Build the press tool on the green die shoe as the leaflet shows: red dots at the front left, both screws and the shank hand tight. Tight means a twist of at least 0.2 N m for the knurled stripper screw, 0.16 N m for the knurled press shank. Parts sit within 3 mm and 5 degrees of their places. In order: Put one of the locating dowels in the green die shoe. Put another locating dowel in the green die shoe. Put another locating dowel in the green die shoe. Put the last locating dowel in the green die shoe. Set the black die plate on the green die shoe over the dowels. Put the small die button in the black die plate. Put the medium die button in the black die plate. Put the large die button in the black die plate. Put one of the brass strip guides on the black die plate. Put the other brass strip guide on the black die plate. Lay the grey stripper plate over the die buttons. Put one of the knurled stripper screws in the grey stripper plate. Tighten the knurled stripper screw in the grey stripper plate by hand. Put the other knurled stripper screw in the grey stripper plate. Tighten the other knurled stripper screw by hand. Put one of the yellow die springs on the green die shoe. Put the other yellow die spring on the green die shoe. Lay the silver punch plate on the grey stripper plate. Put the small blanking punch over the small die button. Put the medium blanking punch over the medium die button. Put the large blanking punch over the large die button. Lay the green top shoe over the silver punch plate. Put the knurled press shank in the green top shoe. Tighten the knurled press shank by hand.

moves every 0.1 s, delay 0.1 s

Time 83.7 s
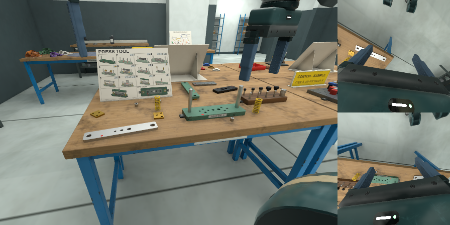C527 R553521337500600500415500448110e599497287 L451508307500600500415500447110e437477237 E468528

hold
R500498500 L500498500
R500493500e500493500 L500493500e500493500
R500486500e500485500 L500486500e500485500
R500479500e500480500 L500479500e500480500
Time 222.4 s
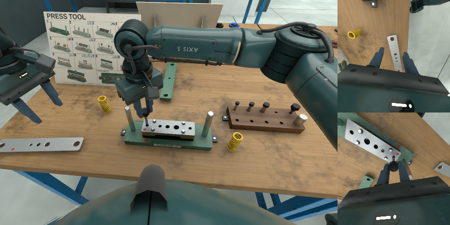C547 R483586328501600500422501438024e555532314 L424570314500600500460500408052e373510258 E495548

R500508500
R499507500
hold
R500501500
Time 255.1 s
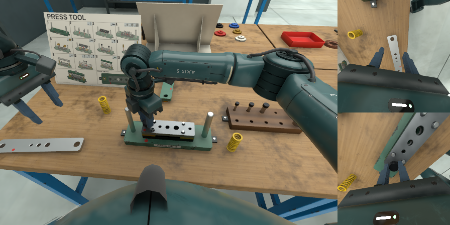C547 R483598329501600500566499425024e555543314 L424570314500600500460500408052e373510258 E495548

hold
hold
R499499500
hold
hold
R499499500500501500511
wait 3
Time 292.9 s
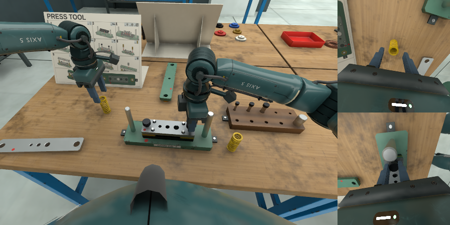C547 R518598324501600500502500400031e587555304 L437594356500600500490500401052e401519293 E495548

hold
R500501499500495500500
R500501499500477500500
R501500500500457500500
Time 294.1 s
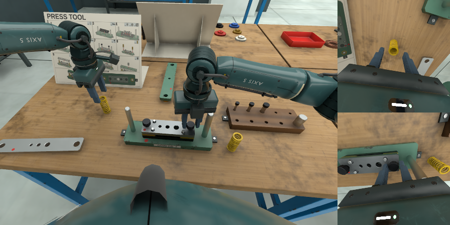C547 R518598324501600500599499514031e588551304 L437594356500600500490500401052e401519293 E495548

R500500500500444500500
R500500500500444500500
R500500500500444500500e501492501
R500500500501443500500
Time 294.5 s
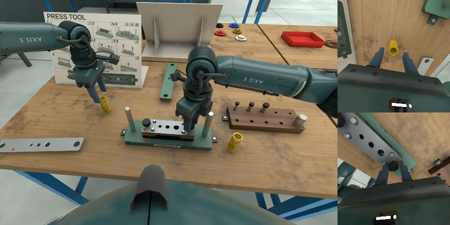C547 R518598324501600499548500588031e589548305 L437594356500600500490500401052e401519293 E495548

R500500500501443500500
R500500500500444500500
R500500500500444500500
R500500500500444500500
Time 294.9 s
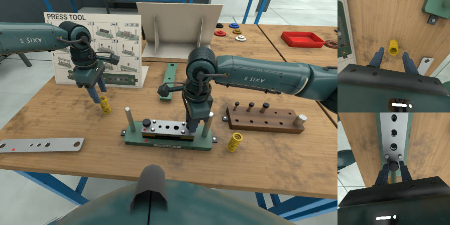C547 R518598324501600500466500594031e589546305 L437595356500600500490500401052e401520293 E495548

R500500500500444500500
R500500500500444500500
R500500500500444499500
R500500500500444499500
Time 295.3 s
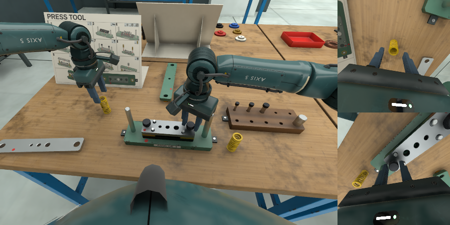C547 R518598324501600500408501539031e589544305 L437595356500600500490500401052e401520293 E495548

R500500500500444500500
R500500500500444500500
R500500500500445500500
R500500499500449500500
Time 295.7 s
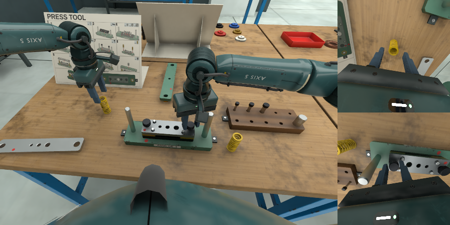C547 R518598324501600500406501467031e589543305 L437595356500600500490500401052e401520293 E495548

R500500500500468500500
R500500500500489500500
R500500500500498500500
hold
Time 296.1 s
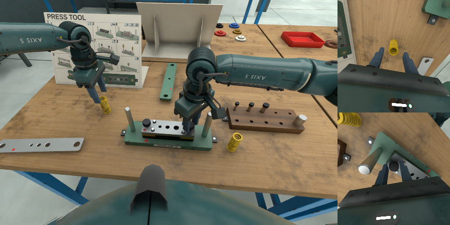C547 R518598324501600500425500434031e589543305 L437595356500600500490500401052e401520293 E495548

hold
R500500500500501500469
hold
R500500500500500500500
hold
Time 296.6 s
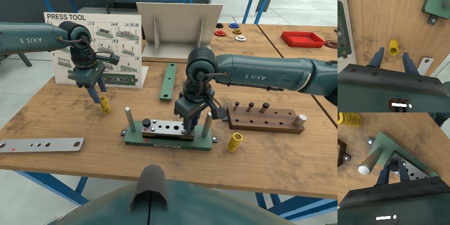C547 R518598324501600500425500434024e589543305 L437595356500600500490500401052e401520293 E495548

R500500500500503500500
R500500500500518500500
R500500500500536500500
R500500500500548500500
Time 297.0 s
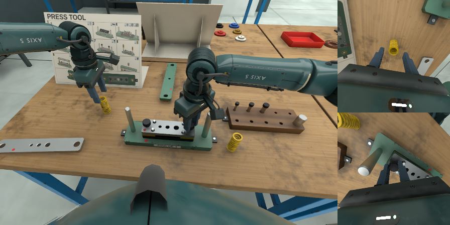C547 R518598324501600500418501443024e589543305 L437595356500600500490500401052e401520293 E495548

R500500501500553500500e501499500
R500499501500555500500
R500499501500556500500
R500499501500556500500
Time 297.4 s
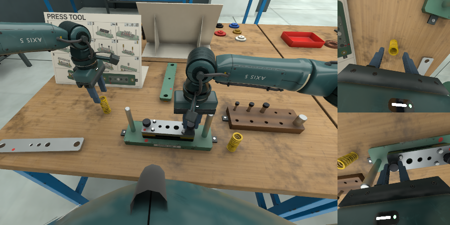C547 R518598324501600500403501525024e589544305 L437594356500600500490500401052e401519293 E495548

R501499501500556500500
R501499501500556500500
R501499501500556500500
R501499500500556500500
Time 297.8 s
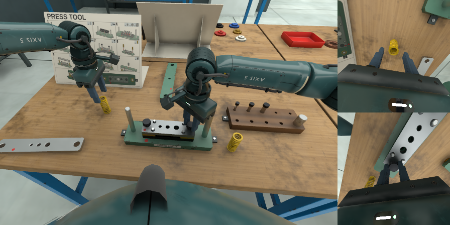C547 R518598324501600500454501589024e589546305 L437594356500600500490500401052e401519293 E495548

R501499500500556500500
R501499500500556500500
R501499500500556501500
R501499500500556501500
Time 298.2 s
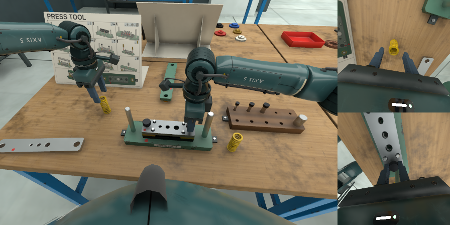C547 R518598324501600500525500597024e589547305 L437595356500600500490500401052e401519293 E495548

R501499500500556500500e500500500
R501499500499556500500
R501499500499556500500
R501499500499557500500
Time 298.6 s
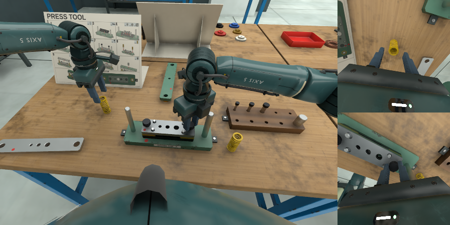C547 R518598324501600500588499547024e589548305 L437594356500600500490500401052e401519293 E495548

R501498500500556500500
R500498500500556500500
R500499500500556500500
R500499500500551501500
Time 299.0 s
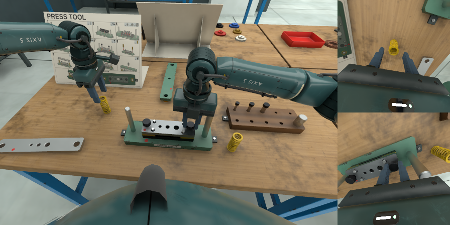C547 R518598324501600500591499458025e588552304 L437594356500600500490500401052e401519293 E495548

R500499500500542501500
R500499500500525500500
hold
hold
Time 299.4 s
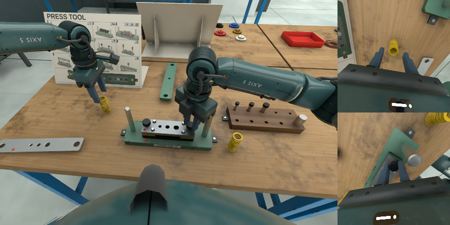C547 R518598324501600500561499421024e588553304 L437594356500600500490500401052e400519293 E495548

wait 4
R499498500
hold
hold
R499498500500501500511
hold
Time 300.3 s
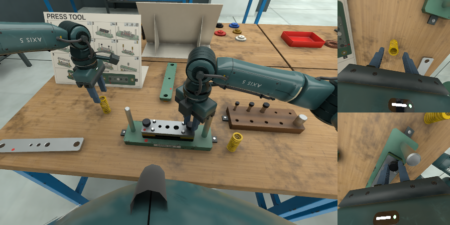C547 R518598324501600500560499420029e588553304 L437594356500600500490500401052e400519293 E495548

hold
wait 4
R501501500
hold
hold
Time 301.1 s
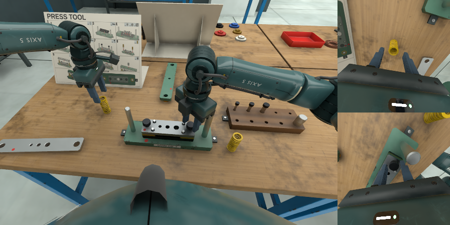C547 R518597324501600500560499420035e588553304 L437594356500600500490500401052e401519293 E495548

hold
R500495500
R500487500500500500517
R500474500e501483504
R501463500e503471505
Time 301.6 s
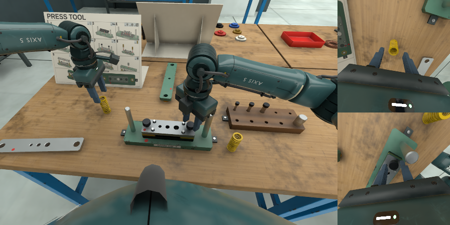C547 R518594324501600500560499420042e588549305 L437594356500600500490500401052e401519293 E495548

R506459499500499500500e506464503
R512463496499497500500e512466498
R524475493499494500500e522478490
R535487490500491500500e530490482
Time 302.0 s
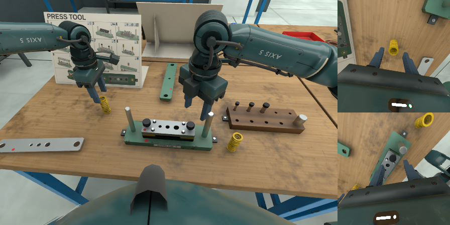C547 R522577323500600500562499422052e594536304 L437594356500600500490500401052e401519293 E495548

R543494488500490500500
R547498487500489500500
R546501487500489500500
R542504488500490499500
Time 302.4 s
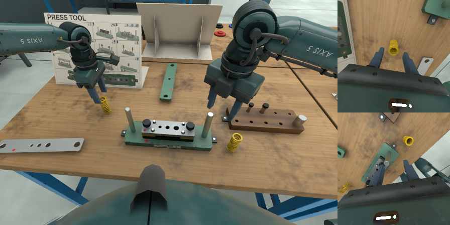C547 R540576317500600500574500432052e610537290 L437595356500600500490500401052e401520293 E495548

R532516491499492499500
R522528494499495500500
R511536497500497500500
R504537499
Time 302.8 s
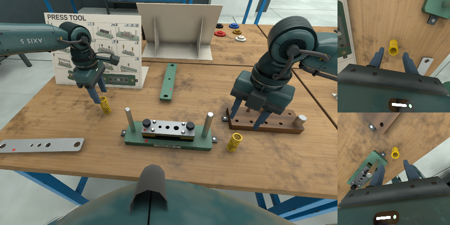C547 R553584313500600499580500440052e618540280 L437595356500600500490500401052e401520293 E495548

R500529500
R500518500
R500509500
hold
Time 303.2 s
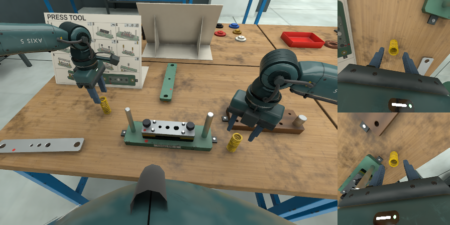C547 R553595313500600499581499441052e619543279 L437595356500600500490500401052e401520293 E495548

hold
hold
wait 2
R499504500e498505502
R499510500499500499500
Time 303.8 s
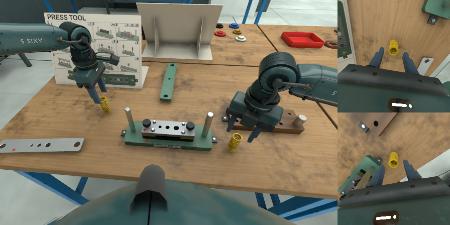C547 R553595313500600500581499441052e619543279 L437594356500600500490500401052e401519293 E495548

R500515500
R500518500
R500516500
R500510500
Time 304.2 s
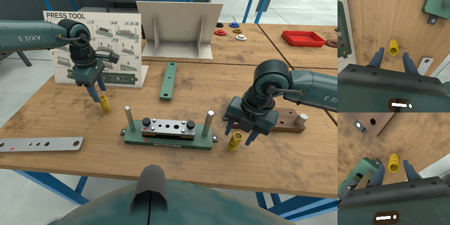C547 R553601313501600499581498441052e618545280 L437593356500600500490500401052e400519293 E495548

R499505500
hold
R500500500
R501500500500500500460
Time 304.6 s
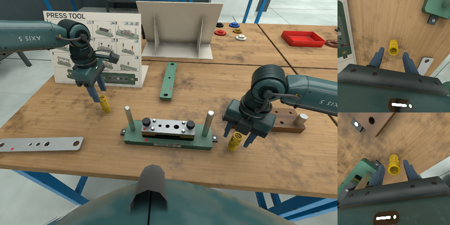C547 R553603313501600499581498441052e618546280 L437593356500600500490500401052e400519293 E495548

R500500500500500500460
R500500500500500500460
R500500500500500500462
hold
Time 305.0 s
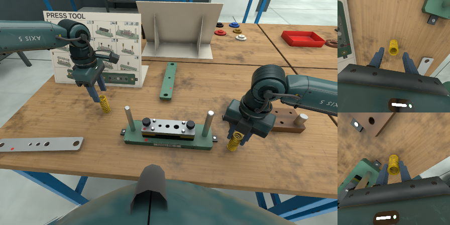C547 R553603313501600499581498441029e618546280 L437593356500600500490500401052e400519293 E495548

hold
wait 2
R500494500
R500486500
R500473500
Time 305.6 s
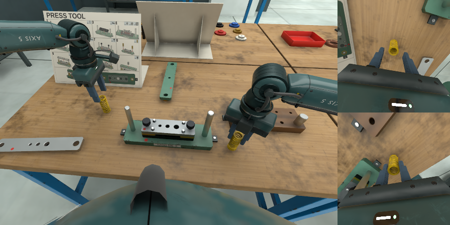C547 R553600313501600499581498441028e618545280 L437593356500600500490500401052e400519293 E495548

R499462500
R494455503
R487454505
R479457509
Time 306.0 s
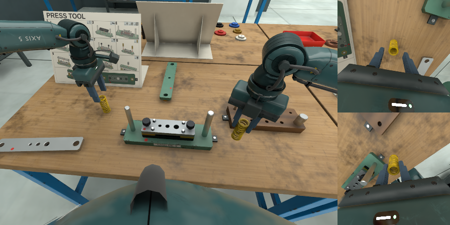C547 R550582315501600499581499441028e616540284 L437593356500600500490500401052e400519293 E495548

R472461511e475483529 Le500500500
R469463512e473473528 Le500500500
R469464512e474465523
R473469511e476466517
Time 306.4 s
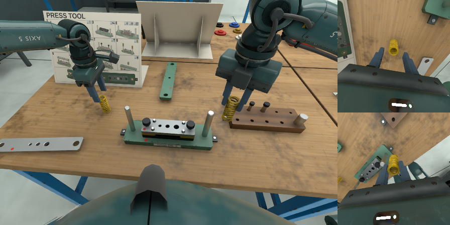C547 R537565320501600498581498441028e604529296 L437593356500600500490500401052e401519293 E495548

R479477509e483473510
R486493506e489486506
R492506503
R497513501
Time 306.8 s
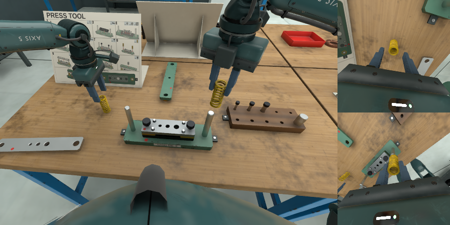C547 R531560323501600499580499441028e599521299 L437593356500600500490500401052e401519293 E495548

R499513501501500501500
R500508500
R500503500500500500500
R500500500
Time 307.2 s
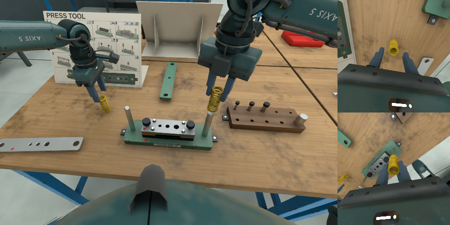C547 R531565323500600499580500441028e599524299 L437593356500600500490500401052e400519293 E495548

hold
hold
R500504500
R500508500
R500510499
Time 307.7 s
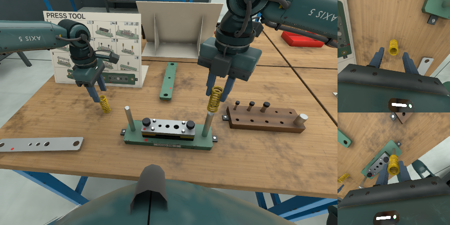C547 R531566323500600499580499441028e599525299 L437594356500600500490500401052e400519293 E495548

R500510499
R500509500
R500507500
R500504500
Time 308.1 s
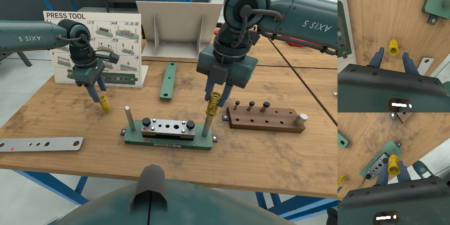C547 R531570323500600499580499441028e600526299 L437594356500600500490500401052e400519293 E495548

hold
hold
hold
R500506500
R500514500
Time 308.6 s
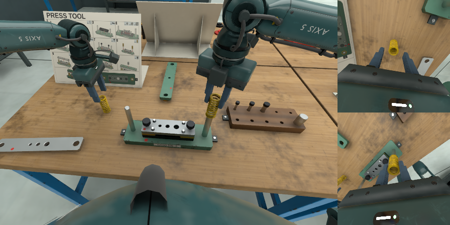C547 R531571323500600499580499441028e600527299 L437594356500600500490500401052e400519293 E495548

R500523500
R500530500
R500534500
R500534500
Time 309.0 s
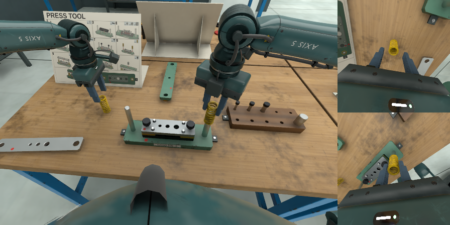C547 R531582323501600499580499441028e600533299 L437594356500600500490500401052e400519293 E495548

R500533500
R500529500
R500522500
R500513500
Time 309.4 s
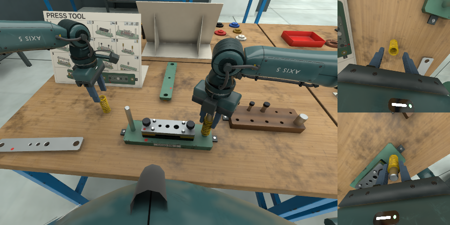C547 R531596323501600499580499441028e600538299 L437594356500600500490500401052e400519293 E495548

R500506500
hold
hold
R500503499500500500512
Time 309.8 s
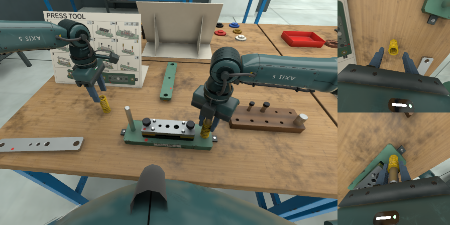C547 R531597323501600499580499441028e600539299 L437594356500600500490500401052e401519293 E495548

hold
R500501500
hold
hold
hold
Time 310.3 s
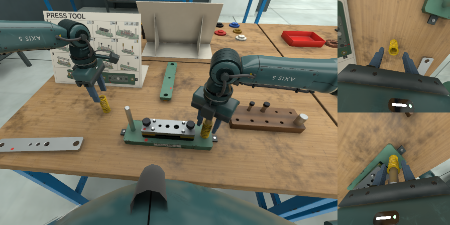C547 R531598323501600499580499441040e600539299 L437593356500600500490500401052e401519293 E495548

R500493500 L500504500
R500485500e499490501 L499510500
R500474500e499485501 L499516500
R500466500500500500496e501484501 L500519500
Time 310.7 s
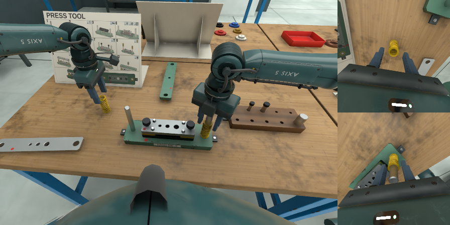C547 R531592323501600499580499441040e600536299 L437597356500600500490500401052e401521293 E495548

R500462500e500483500 L500516500499500500500
R501463500500499500500 L500510500
R504471501500495500500 L500504500
R509481502500490500500 L500502500501500500460
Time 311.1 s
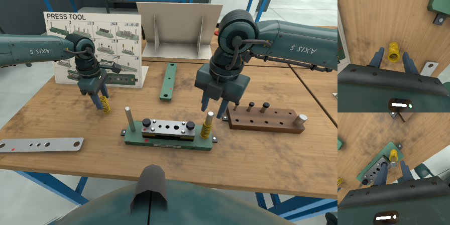C547 R531577323500600500582500443036e601530299 L437603356500600499490499401052e402524294 E495548

R517490505500481500500 L500500500500500500460
R524496506499474500500 L500499500500500500460
R527498507500469500500 L501500500500500500463
R528497507500468500500
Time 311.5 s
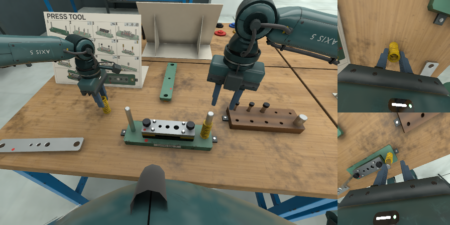C547 R541574325500600499597500475036e607530294 L437603356500600500490500401029e401524294 E495548

R529497507500467499500 L500500500
R529497507500467499500
R529497507500467500500
R528497507500467500500
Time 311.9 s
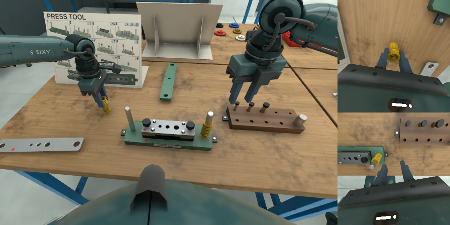C547 R553573328500600499597500524036e613531287 L437603356500600500490500401029e401524294 E495548

R528497507500466500500
R529497507500467500500
R529497507500467500500
R529498507500467500500
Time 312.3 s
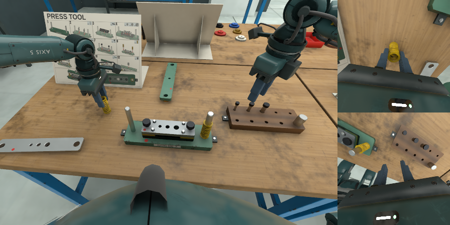C547 R566572330500600499574501567036e618532281 L437603356500600500490500401029e401524294 E495548

R529497507501467500500
R529497507501467500500
R527497506500468499500
R524498506500471499500
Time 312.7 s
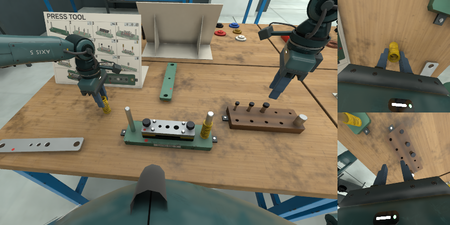C547 R578570333500600499534501594036e622532275 L437603356500600500490500401029e401524294 E495548

R518498505500479500500
R511499503500487500500
R505499501500493500500
hold
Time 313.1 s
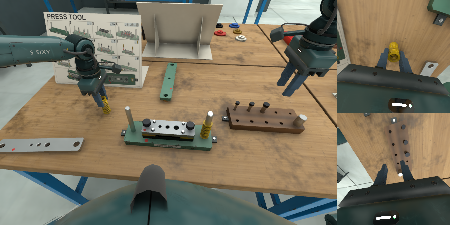C547 R583570334499600499512501599036e623532274 L437603356500600500490500401029e401524294 E495548

R500500500
hold
L500499500
L500494500
L501486500
L504479497
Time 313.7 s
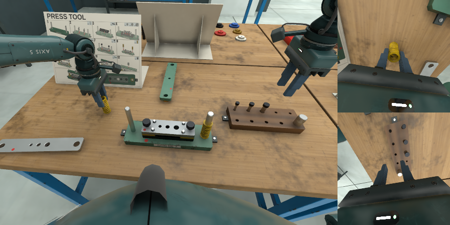C547 R584570334499600499512501599036e623532273 L437601356500600500490500401029e401522294 E495548

L508474493
L516471486
L523469480
L527467475
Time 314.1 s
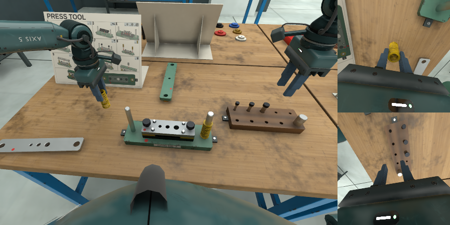C547 R584570334499600499512501599036e623532274 L442590352500600500490500401029e400515292 E495548

L529466474
L529466474
L529465474
L529465474e508477493
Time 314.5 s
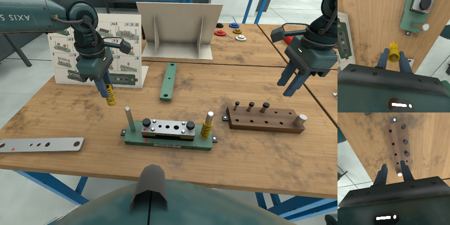C547 R584570334499600499512501599036e623532274 L454575340500600500490500401029e401506289 E495548

Re500497499 L528466475500500500500
L525470478
L521476482
L514492488
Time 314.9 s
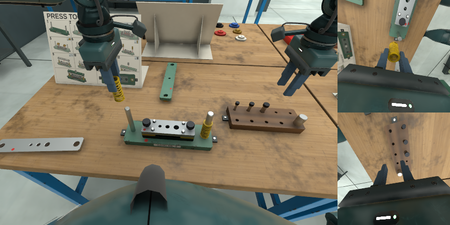C547 R583570334499600499512501599036e623532274 L465561330500600500490500401029e404498287 E495548

L509506493
L504514497
L501514499
L499508500
